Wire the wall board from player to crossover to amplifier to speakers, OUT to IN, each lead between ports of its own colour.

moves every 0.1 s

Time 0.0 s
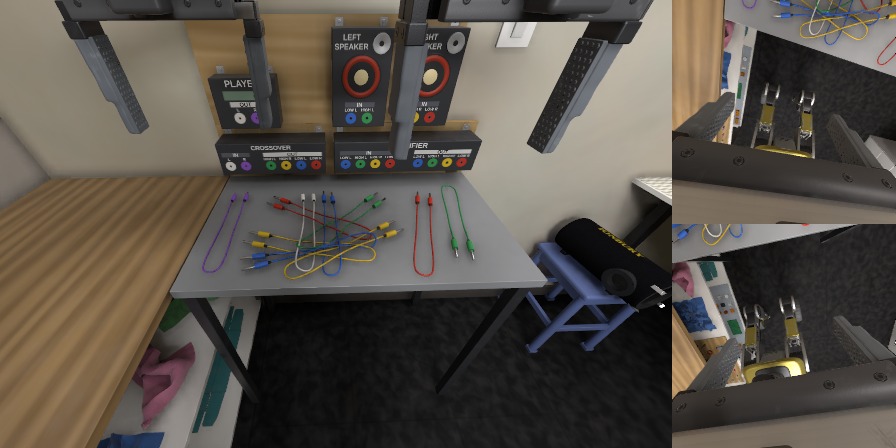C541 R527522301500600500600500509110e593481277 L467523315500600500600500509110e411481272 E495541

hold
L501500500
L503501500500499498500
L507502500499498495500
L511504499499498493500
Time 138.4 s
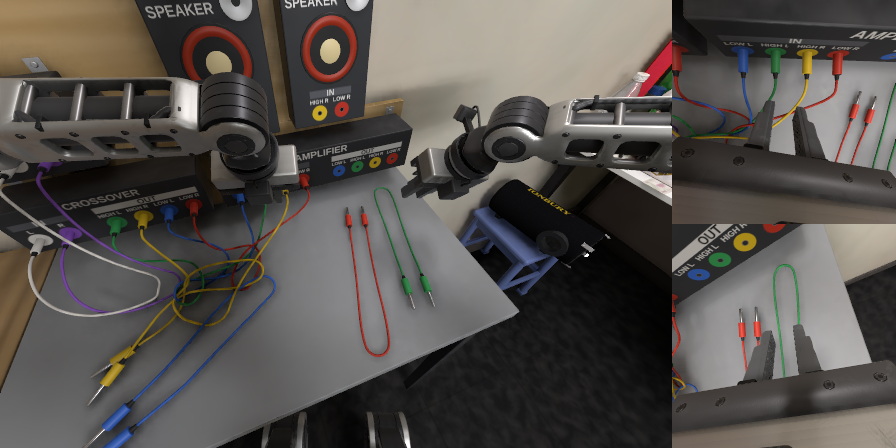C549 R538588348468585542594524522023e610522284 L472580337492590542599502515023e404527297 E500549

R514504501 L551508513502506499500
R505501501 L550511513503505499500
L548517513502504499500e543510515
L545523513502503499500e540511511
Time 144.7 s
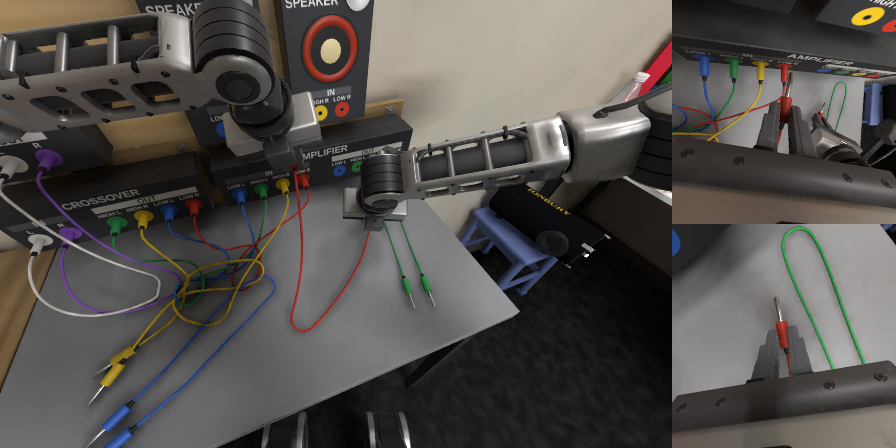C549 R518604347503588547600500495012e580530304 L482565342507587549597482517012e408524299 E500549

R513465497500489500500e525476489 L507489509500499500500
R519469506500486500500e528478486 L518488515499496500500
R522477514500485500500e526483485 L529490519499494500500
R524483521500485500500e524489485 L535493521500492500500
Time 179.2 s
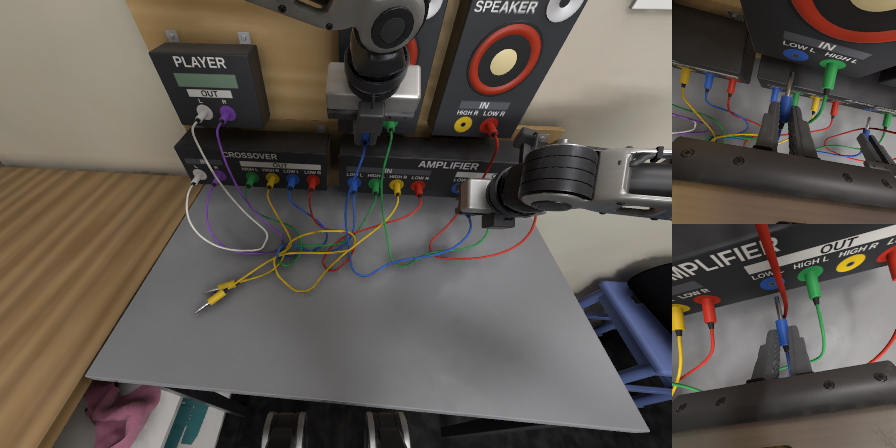C549 R563590339505582557600500491012e619526271 L512558349503588547600500492012e446488297 E500549

hold
hold
R498500493
R496499485499500500500
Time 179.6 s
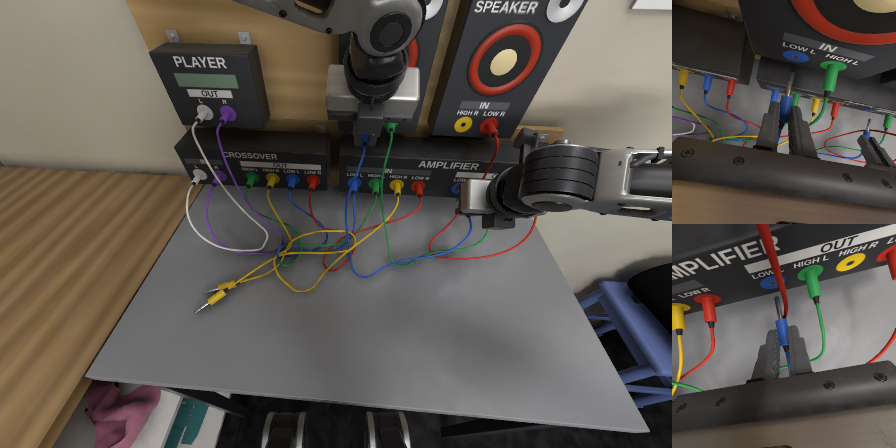C549 R563590338505582557600500491012e620526271 L512559350504588547600500492012e446488297 E500549

R492499480 L500500500
R488500480e499497502
R485501486
R485500495
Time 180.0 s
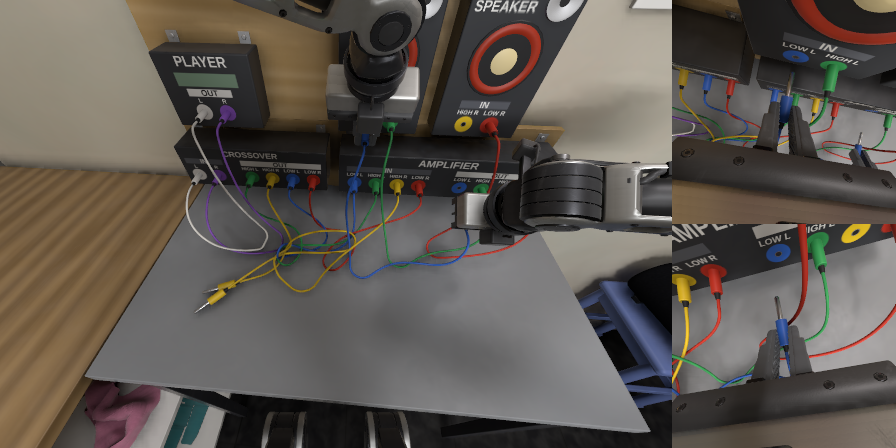C549 R558590330505582556600500491012e619526272 L512559350504588547600500492012e446488297 E500549

R490500508
R497500519
R505500521
R512500517
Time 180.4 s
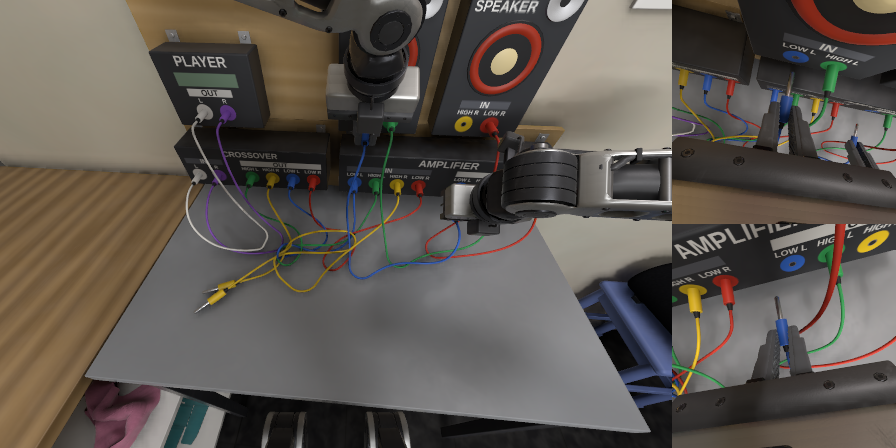C549 R556590336505583556600500491012e616525276 L512558350504588547600500492012e446488297 E500549

R516499510
R516499505
R511500502
R506500500500500500500
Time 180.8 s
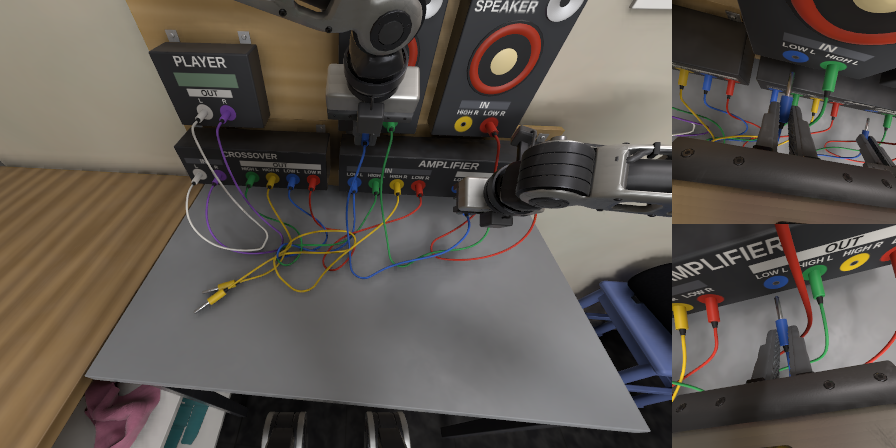C549 R562590339505583556600500491012e619526272 L512558350504588547600500492012e446488297 E500549

R502500500
hold
R500500500
hold
R500500501 L500500501
R500500506 L500500505501500500500
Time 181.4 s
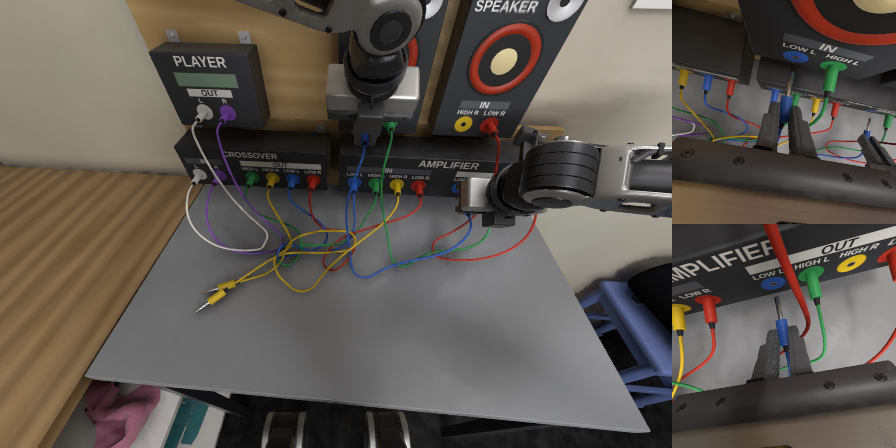C549 R563590339505583556600500491012e619526271 L512558350504588547600500492012e446488297 E500549

R500500511 L501499510
R501500512 L501499512
R501500512 L501499511501500499500
R501499511 L501500508
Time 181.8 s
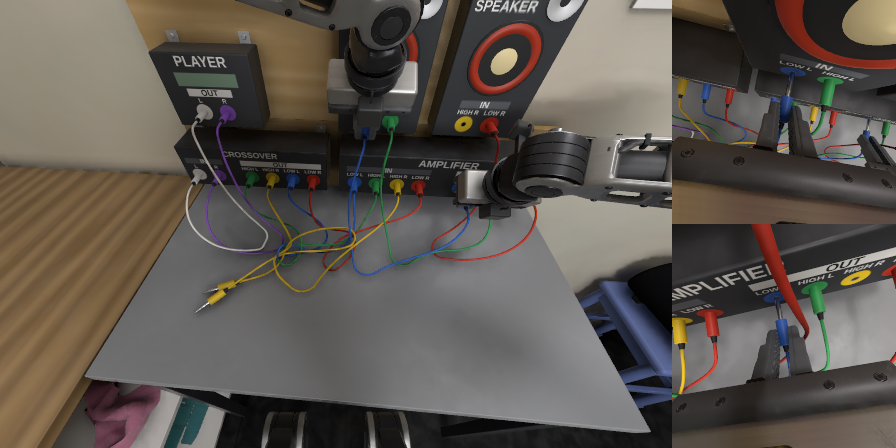C549 R563590344505583556600500492012e618526274 L512558354504588548600500492012e447490298 E500549

R501500511501500500500e498496504 L501500507
R502500512 L501500506
R502499513 L500500505
R502498515501500500500 L500500509
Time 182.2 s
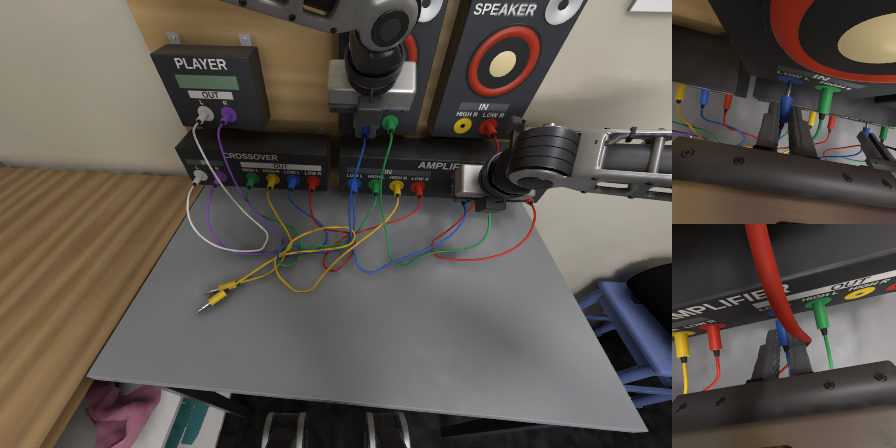C549 R563590348504583556600500492012e616525276 L512559357504588548600500492012e448492299 E500549

R503498518502500500500 L501499514
R503498519 L501499517501500500500
R504497518503500499500 L501498518502500500500
R504497520 L501498521
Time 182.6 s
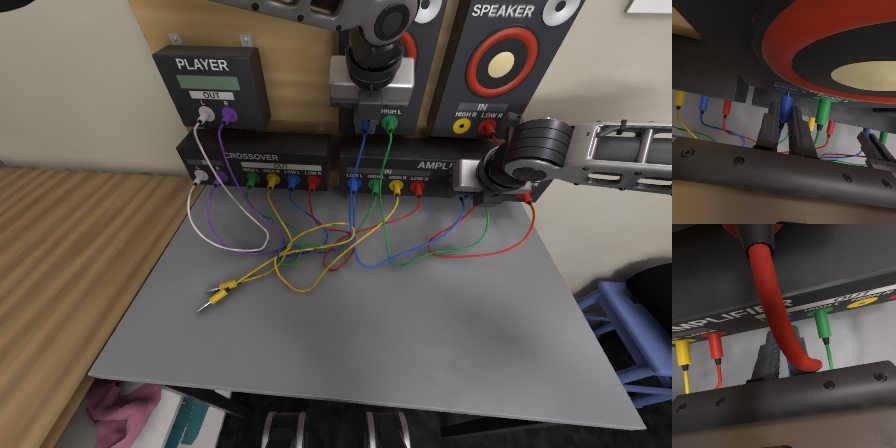C549 R564590352504583555600500492012e615526279 L512559361504588547600500492012e450495302 E500549

R505497521 L500497520503500500500
L500497519
L500497520504500499500
hold
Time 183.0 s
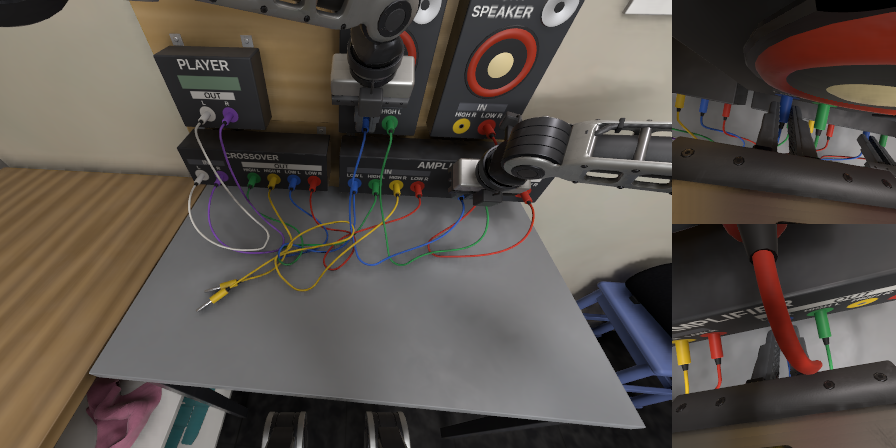C549 R564590352504584554600500492012e615526279 L513559363503589546600500492012e451496303 E500549

L500497521
R504497522
hold
R504497520 L500497519
R502498511 L500498511504500499500e499494496
R500500502503501500500 L500499502503500499500e497491495
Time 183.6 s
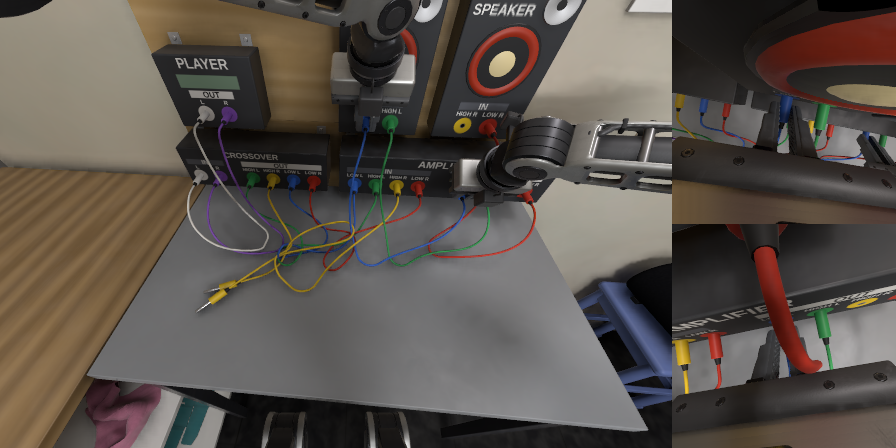C549 R564590351505583555600500492012e615525278 L513558361504589546600500492012e450495301 E500549

R500500500 L500500500
R500500500501500500511 L499500499502500500511
R500500500
L500499500
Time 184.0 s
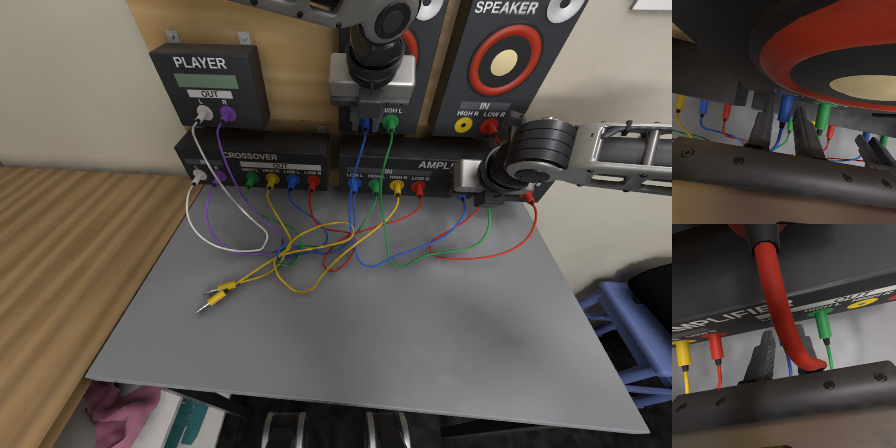C549 R563590350505583556600500492023e616525277 L512558361504588548600500492023e449493300 E500549

R500500499
R500499498 L501498499
R500491493 L500490494
R499482488500500500497e506491491 L498482489
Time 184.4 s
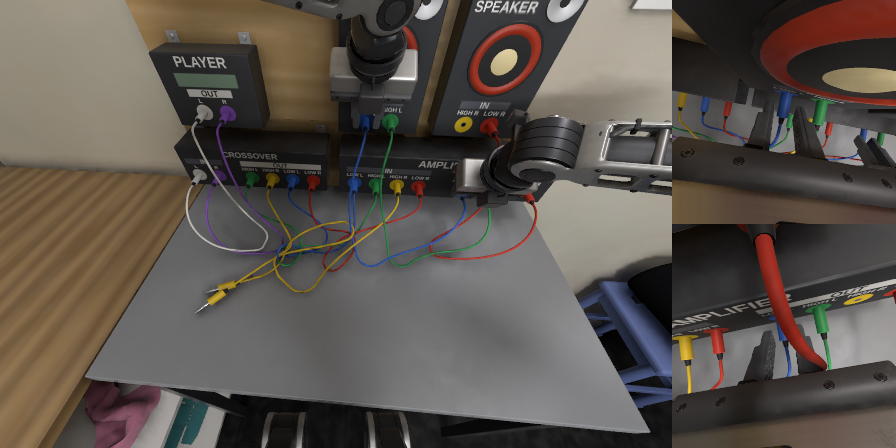C549 R563587348505583556600500492023e616525275 L512555359504588548600500492023e449492299 E500549

R498478487e506490491 L494480486
R497477486500498500500e504492491 L488483484499502500500
R495469482498495498500e505488489 L476487478499508500500
R493458476497492496500 L463491471500514500500
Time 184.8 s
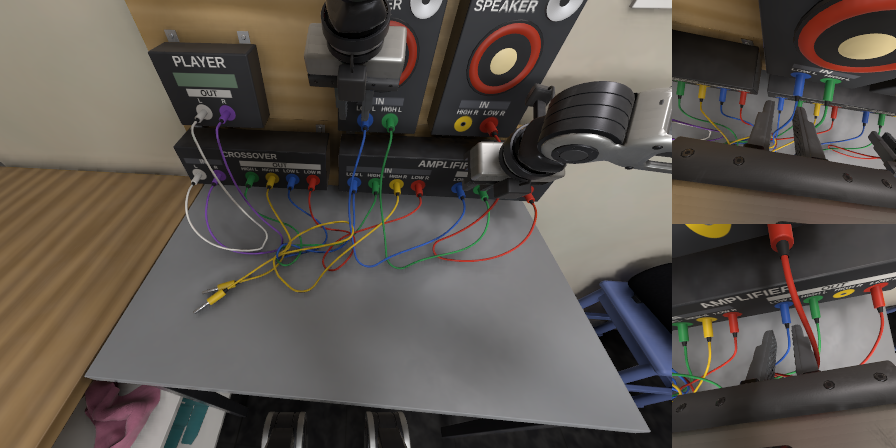C549 R562575341503583555600498497020e619520271 L504548350507588548599500484023e440486295 E500549

R489453473496488495500 L455498470500522500500e433496484
R486456473494485493500 L455506473499529500500e429509483
R476466474494481491500 L457510477498534500500e431522482
R464477474494478490500 L459511479499537501500e437530481
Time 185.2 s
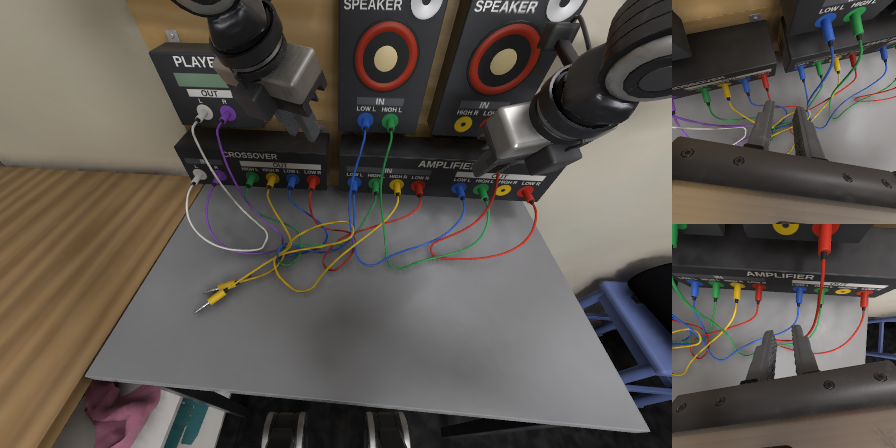C549 R553558329500587549597488522020e619513269 L486550339527588539582500443023e410488288 E500549

R456491478495475489500 L462510480499537501500
R451504484496473489500 L465510481499537501500
R449513487497472489500 L467510483500537501500
R449515487499470490500e465488532 L467509483500537501500
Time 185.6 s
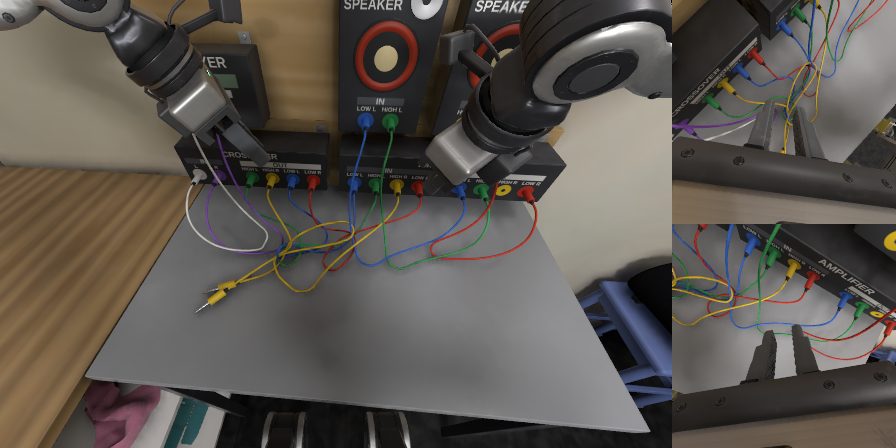C549 R532560322496590544577475559020e607506282 L470555331543588519540500408023e390503279 E500549

R449514487500468493500 L468509483500537501500
R449514487501467495500 L469509483500538501500e487516490
R449515488501466498500 L468509484500538501500e491511492
R449515488500465500500 L467508483500537501500
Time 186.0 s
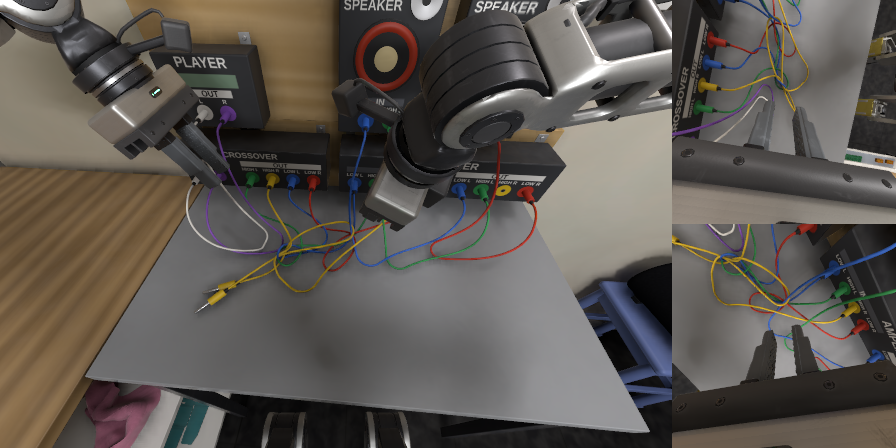C549 R510567316481590539537470588020e593505294 L456558324546589494486500401023e383511274 E500549

R449514488498465502500 L467509482501537501500
R449514487497465504500 L465509482501537501500
R450514488495466505500 L462510480501537501500
R450514488493467506500e473521515 L460511479501537501500e495505494
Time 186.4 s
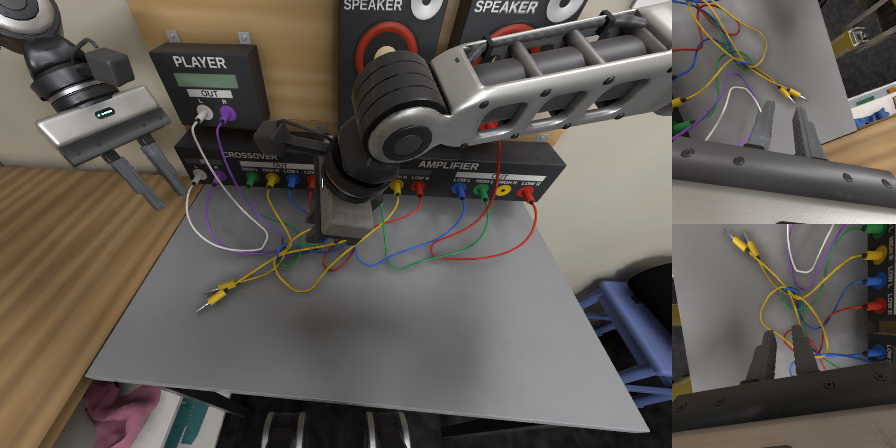C549 R488573311461590518489476596020e582512301 L440562315535590472436501423023e380516272 E500549

R449514488491469506500 L456512477500535501500e493504489
R449514488490471505500 L453513476500530501500
R449514487489473504500 L452517475501522501500
R450516487489476503500 L456519477501514501500
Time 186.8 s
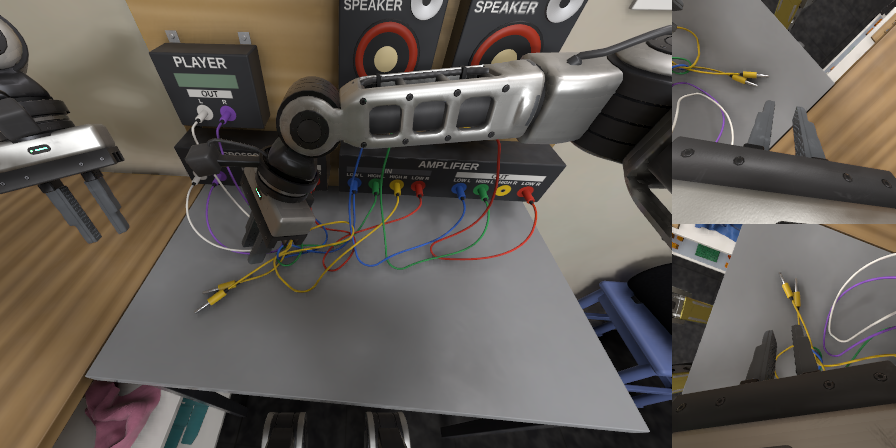C549 R466579305455588485451489586020e565524308 L420569305521590462411501454023e376520264 E500549

R453520488490480502500 L468520483500507500500
R456526489491483502500 L481519490
R463535491493488501500e454529493 L492512496
R471540492495492500500e462527490
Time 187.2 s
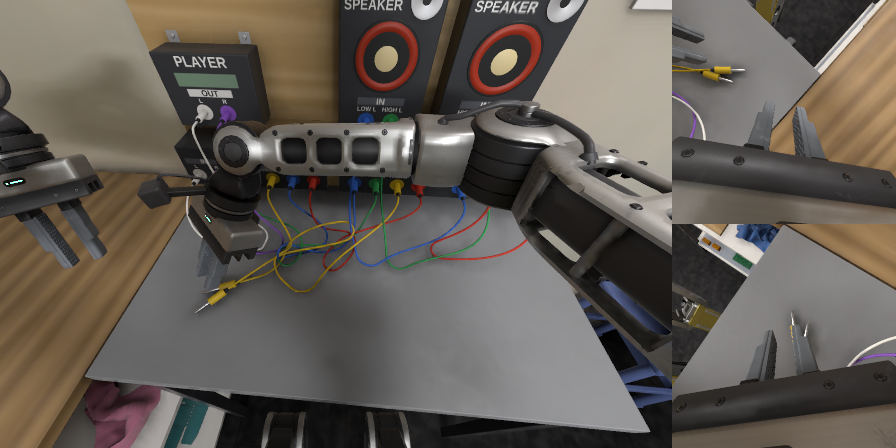C549 R448592300459584464432499574020e543538307 L413575301519590461410501457023e373523257 E500549

R482536495498496500500e475522491
R491527498499499500500e486514494
R497514500e496507497 L500500500
hold
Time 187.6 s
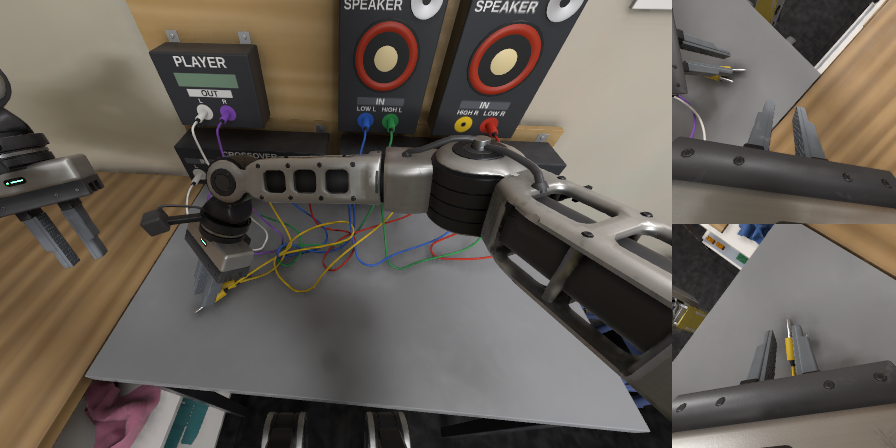C549 R444602299460583461431501572020e535545304 L413575301519590461410501457023e373524257 E500549

L500500500
hold
R500500501
hold
R498503500502501499500
R496508500504504497500
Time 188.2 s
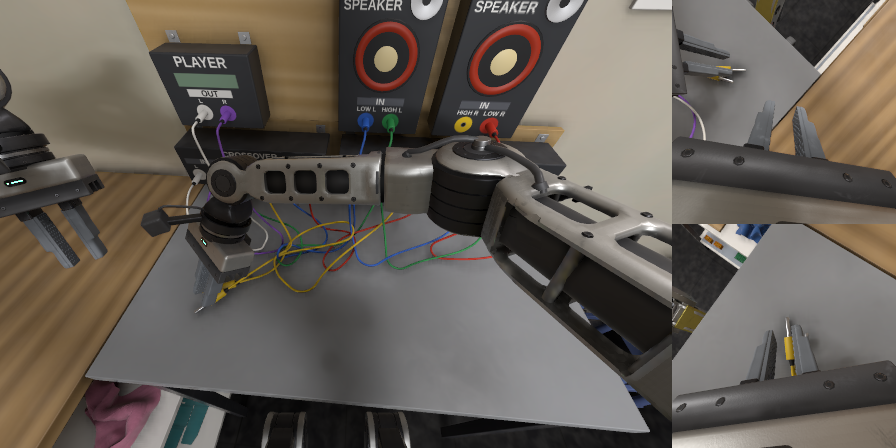C549 R444602299460584462431500572020e535545304 L413575301519590461410501457023e373523257 E500549

R496512501505506495500
R499514501504505495500
R501512502503503497500
R504509504
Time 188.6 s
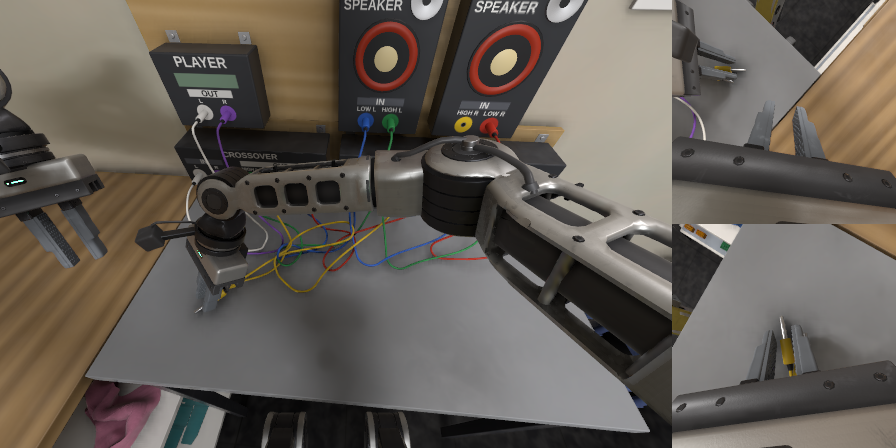C549 R443607300463588470436499577020e533544303 L413575301519590461410501457023e373523257 E500549

R506505505
R508502506
R508500506
R507500505
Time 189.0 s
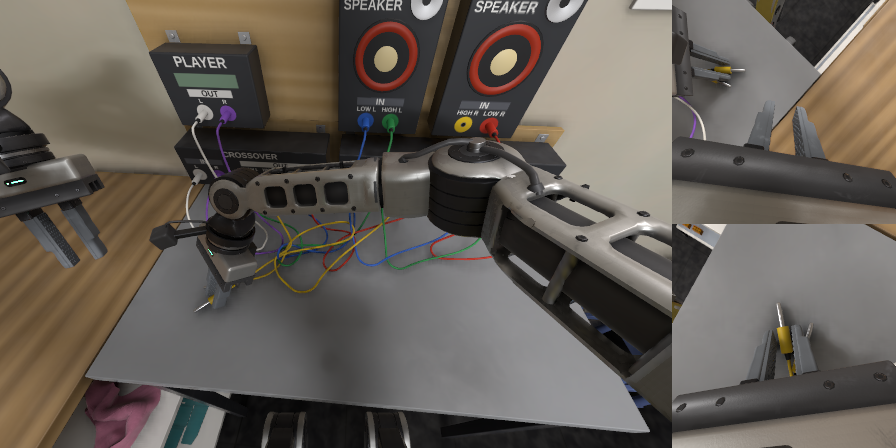C549 R446609302463588470436499577020e535545304 L413575301519590461410501457023e373523257 E500549

R505500502
R503500500
R501500500500500500480
hold
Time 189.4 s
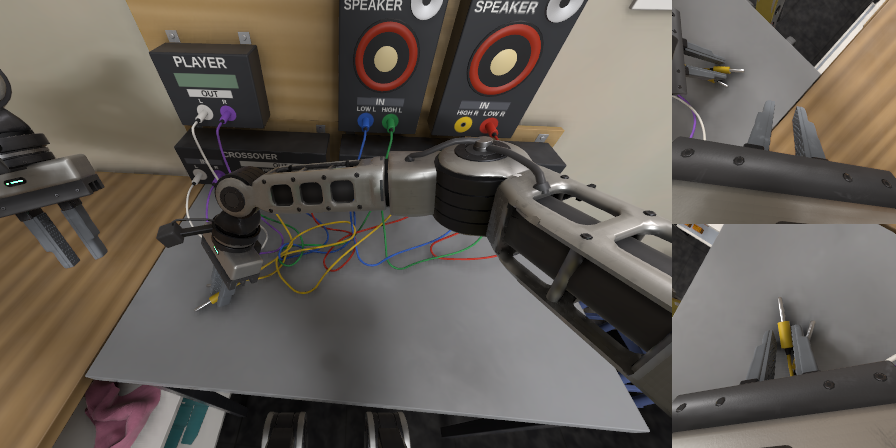C549 R447609303463588470436499577020e537545304 L413575301519590461410501457023e373523257 E500549

hold
hold
hold
hold
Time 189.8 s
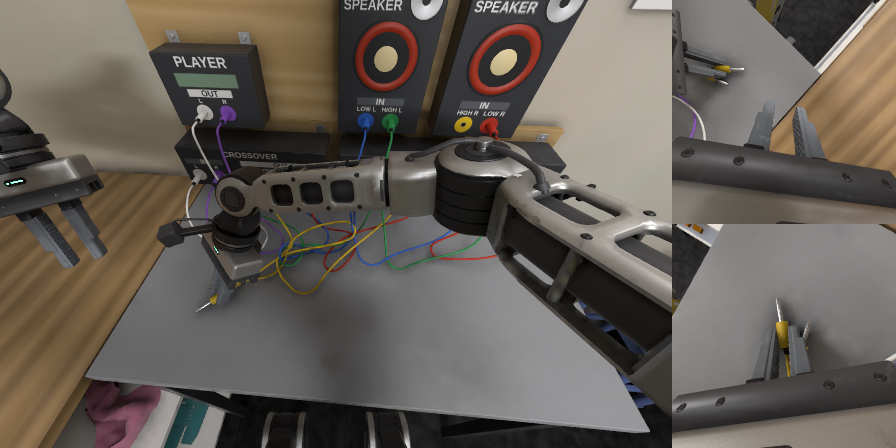C549 R447609303463588470436499577012e537545304 L413575301519590461410501457023e373523257 E500549

R501495500500501500500 L501498497500503500500
R502486499500502501500 L502494491499507500500
R506474497501506502500e517482507 L503494484499514500500
R511462495501514504500e530471510 L504500479499524500500
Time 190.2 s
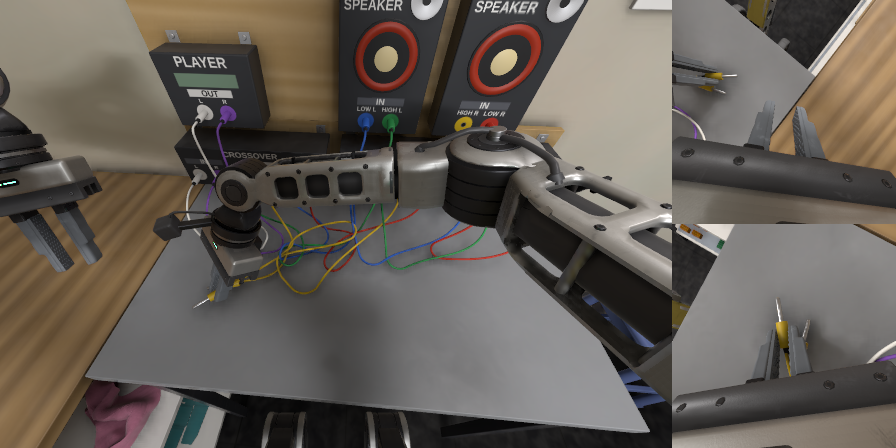C549 R449603302461588473440498580012e540541306 L414574297515590458405500467023e373523256 E500549

R519458494502521504500e539465509 L505506478498530500500
R527462493501526504500e544462506 L505508480497532500500
R535471491500529503500 L504509482497532500500
R543483490498529501500 L503509482497532500500
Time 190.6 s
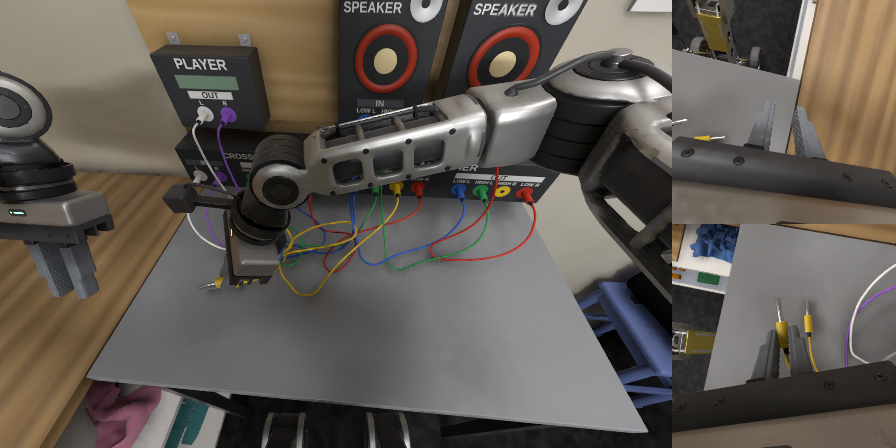C549 R460587300449586492473493596012e558526308 L416577288494588453401500514023e373524259 E500549

R547492490496524500500 L504509481498532501500
R549499489494517498500 L504511478498532501500
R543502489495510498500e537495490 L504512478498525501500e502500503
R531502489497504498500 L505511479499514500500
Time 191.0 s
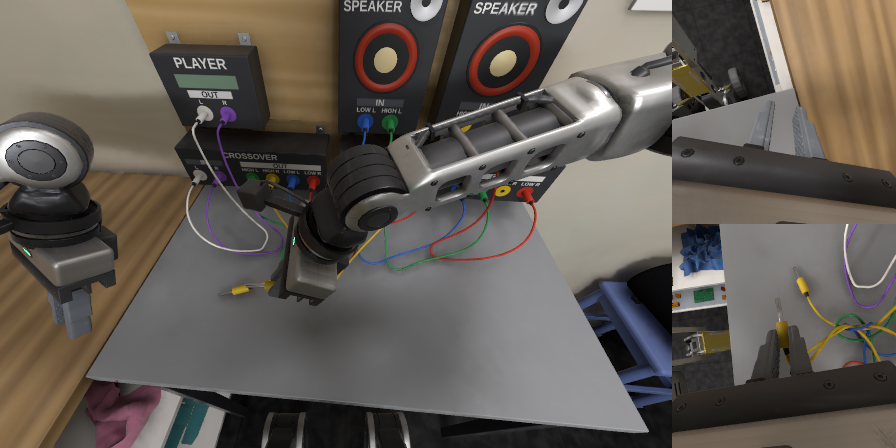C549 R480585295448586501500498600012e577520305 L417582279472587458417500556023e374524261 E500549

R517501492 L504508485500506500500
R507500496 L501504493
hold
hold
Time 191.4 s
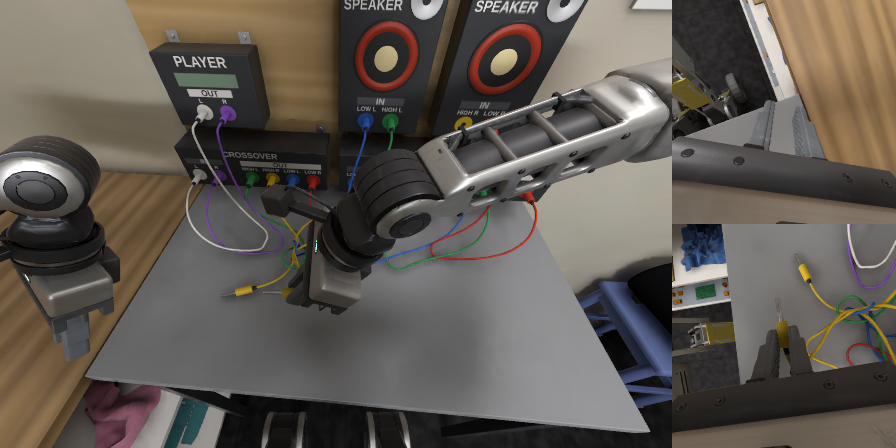C549 R484585293450586501501500600012e581520303 L418584275470587460420500560023e374524261 E500549

hold
hold
B500500496
B500500485
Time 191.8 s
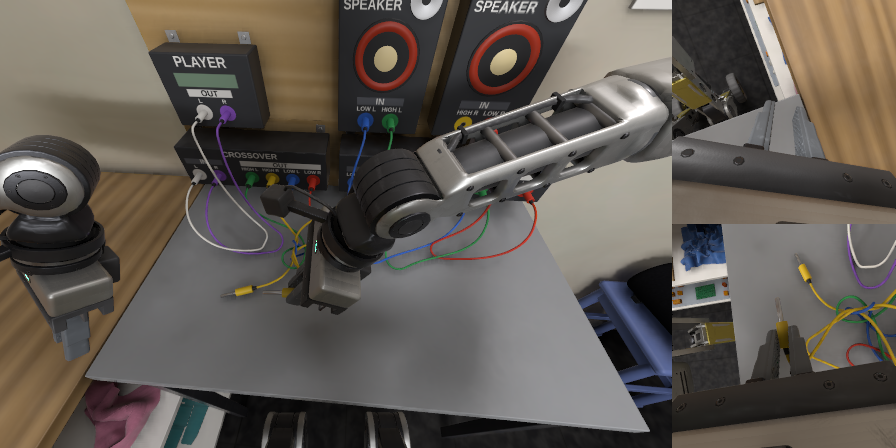C549 R484585293450586501501500600012e581520303 L418584275470587460420500560023e374524261 E500549

B500500469
B500500454
L501500500500501500500 B500500442
R501500500500501500500 L501500501 B500500434
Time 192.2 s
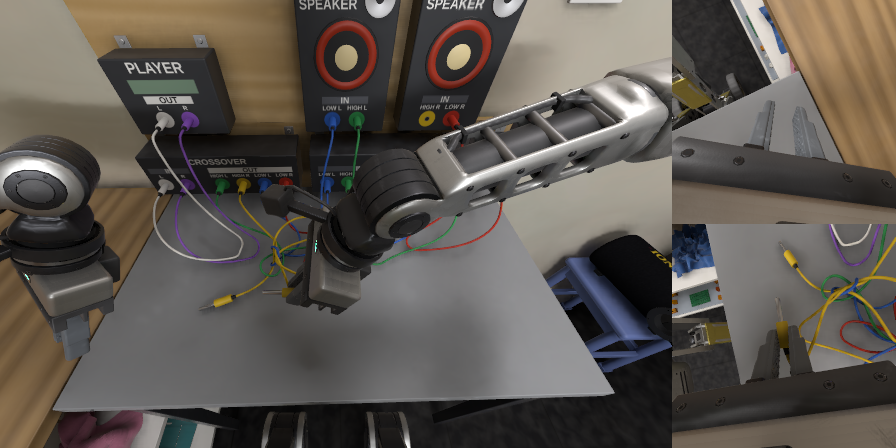C549 R484585293450586501501500600012e581520303 L418584276470587460420500560023e374524261 E500549

B500500431
B500500432
B500500437
B500500446
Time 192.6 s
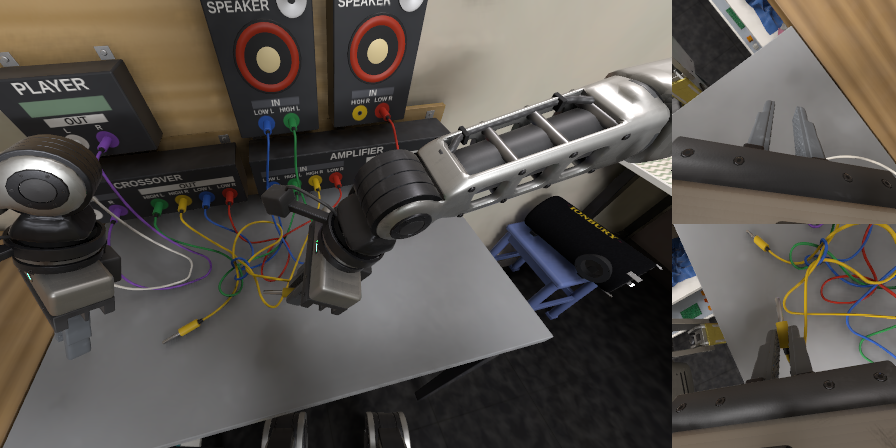C549 R484585293449586501502500600012e581520303 L419584276470586460420500560023e374524261 E500549

L500500499 B500500459
B500500475
R499500500 B500500490
L499500499
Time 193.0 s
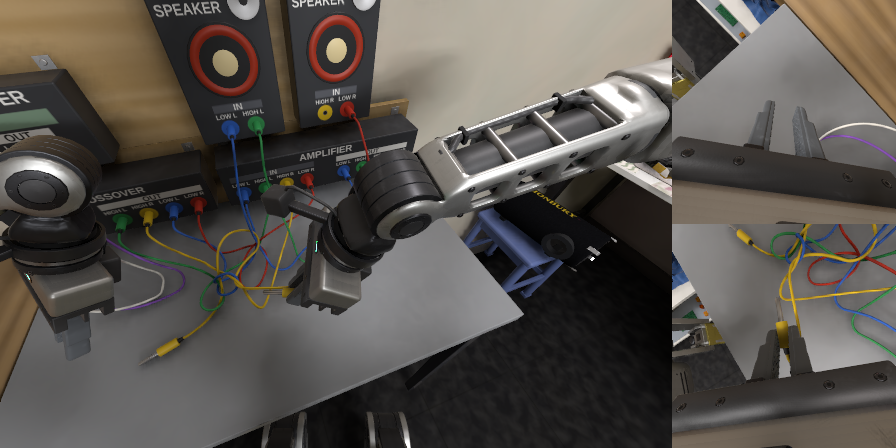C549 R484585293449586501502500600012e581520303 L419584276469586460420500560023e374524261 E500549

hold
hold
R500500500500499500500
L500500500500499500500
